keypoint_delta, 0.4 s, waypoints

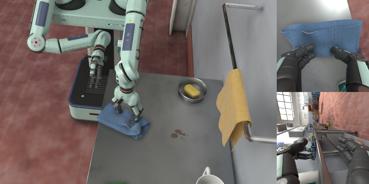R -178 1157 1046, -9 21 -97, 2 98 21, 96, tips 0 -60 177, 15 59 178, -15 59 178. L 2 1115 802, 1 100 -1, -88 1 47, 49, tips 0 36 177, 15 -36 178, -15 -35 178. Camera 2033, 4 77 64, 100 -5 0

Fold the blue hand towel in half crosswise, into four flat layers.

R500500500500496498500505500t500500500i500500500m500500500 L486503495509500519490500478t500502501i500500500m500499500
